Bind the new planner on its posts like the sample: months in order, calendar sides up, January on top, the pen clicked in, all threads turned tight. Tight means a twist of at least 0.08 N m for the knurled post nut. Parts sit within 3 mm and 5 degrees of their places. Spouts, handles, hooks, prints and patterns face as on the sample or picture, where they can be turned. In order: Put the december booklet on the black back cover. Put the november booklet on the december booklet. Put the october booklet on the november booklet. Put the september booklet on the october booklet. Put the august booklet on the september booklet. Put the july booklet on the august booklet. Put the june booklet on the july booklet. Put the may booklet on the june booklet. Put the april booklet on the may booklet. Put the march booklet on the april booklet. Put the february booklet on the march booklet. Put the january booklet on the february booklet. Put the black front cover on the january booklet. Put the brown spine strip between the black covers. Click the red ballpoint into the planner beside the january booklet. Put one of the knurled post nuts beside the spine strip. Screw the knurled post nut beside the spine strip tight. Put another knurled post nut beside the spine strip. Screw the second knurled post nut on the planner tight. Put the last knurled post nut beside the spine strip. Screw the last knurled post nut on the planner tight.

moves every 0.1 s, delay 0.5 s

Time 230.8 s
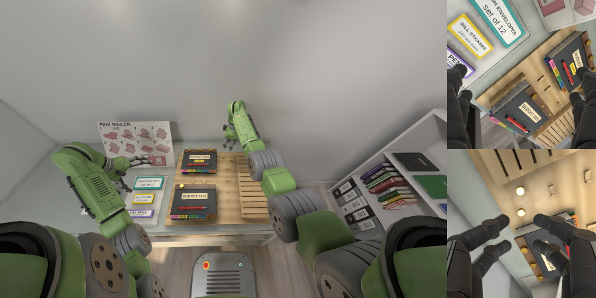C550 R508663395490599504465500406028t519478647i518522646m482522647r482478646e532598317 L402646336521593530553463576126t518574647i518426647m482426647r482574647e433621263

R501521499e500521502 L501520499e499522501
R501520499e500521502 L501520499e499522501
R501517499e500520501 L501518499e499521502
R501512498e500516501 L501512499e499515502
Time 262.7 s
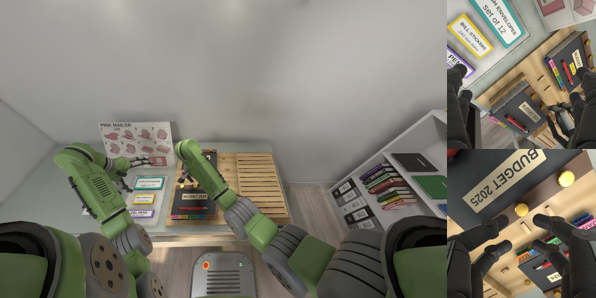C550 R466671344500600500411500546028t519478647i518522647m482521647r482479646e515623285 L402647336521593530553463576126t518574647i518426647m482426647r482574647e433622263

R514499518501451500500
R514499518501451500500
R514499518501452500500
R515499518501452500500
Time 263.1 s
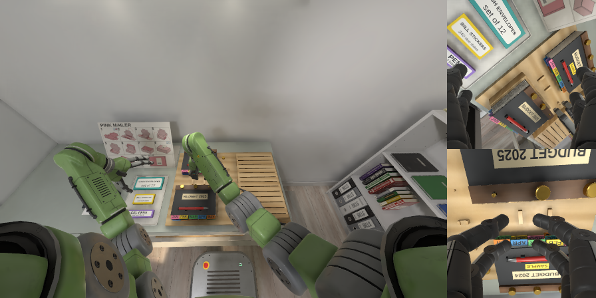C550 R471671351499600499401499484028t519478647i518522647m482521647r482478647e516620289 L402647336521593530553463576126t518574647i518426647m482426647r482574647e433622263

R515499518501451499500
R514499518501451499500
R514499518500452500500
R514498518500452500500
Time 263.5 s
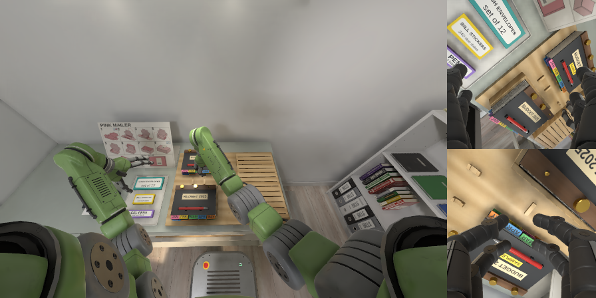C550 R476671358499600500429500429028t519478647i518522647m482521647r482478647e518617293 L402647336521593530553463576126t518574647i518426647m482426647r482574647e433622263

R515498518501451500500
R515499518501451500500
R515499518500451500500
R514499518501451500500
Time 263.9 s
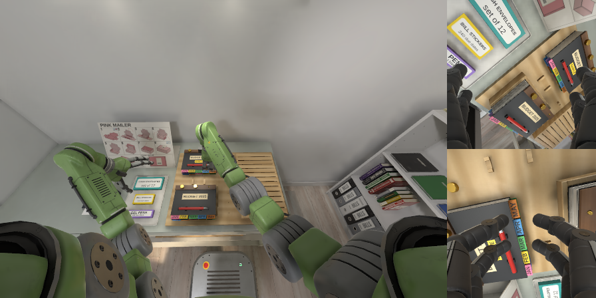C550 R482671366500600500492500400028t519478647i518522647m482521647r482478647e519613298 L402647336521593530553463576126t518574647i518426647m482426647r482574647e433622263

R514499518501452500500
R513499516501456500500
R511498514500461500500
R509499510500470500500
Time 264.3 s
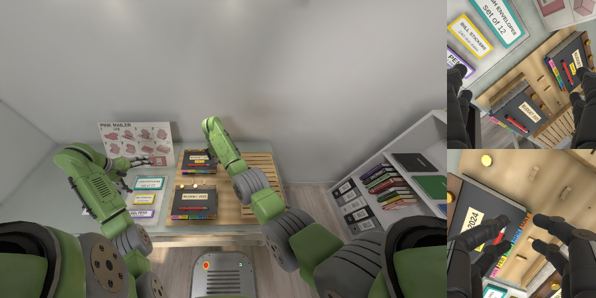C550 R488671375500600500566500425028t519478647i518522647m482521647r482478647e521606305 L402647336521593530553463576126t518574647i518426647m482426647r482574647e433622263

R507498507501478500500
R505499503501488500500
hold
hold
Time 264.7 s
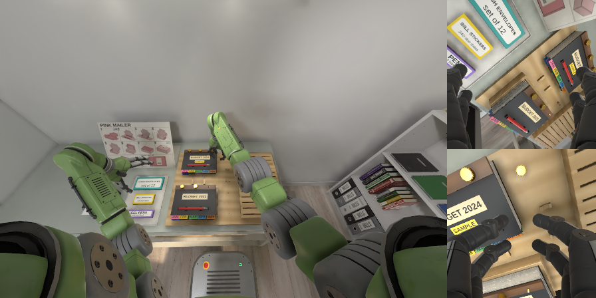C550 R493671383500600500598500479028t519478647i518522647m482521647r482478647e522599311 L402647336521593530553463576126t518574647i518426647m482426647r482574647e433622263

hold
hold
hold
R501499498
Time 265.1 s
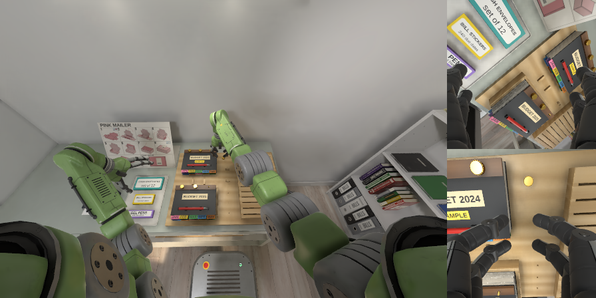C550 R495671385500600500600500500028t519478647i518522647m482521647r482478647e522596313 L402647336521593530553463576126t518574647i518426647m482426647r482574647e433622263

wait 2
R503499498 L502499500
R506499499 L504499502500501500500 B499500503
R509499500500501500500 L507499505500502500500 B499501506
R512499501500502500500 L509499507500502500500 B498501509
R515499501500503500500 L511499510501502500500 B497501512
R519499501500503500500 L514498512501503500500 B496501515
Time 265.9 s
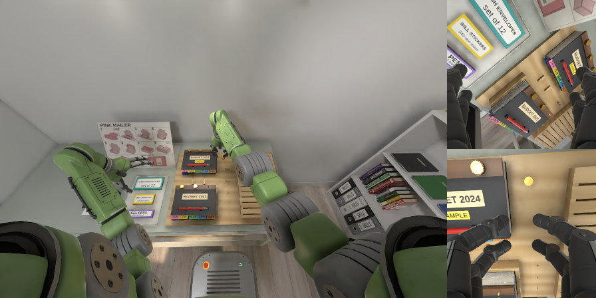C550 R495671385500600500600500499028t519478647i518522647m482521647r482478647e522597313 L402647336521593530553463576126t518574647i518426647m482426647r482574647e433622263

R523498502500503500500 L517498513500504501500 B496502517
R526499502500504500500 L519499515500504500500 B495502519
R527499502500504500500 L520499517500504500500 B495502521
R528500502500505500500 L522499518500504500500 B495502523
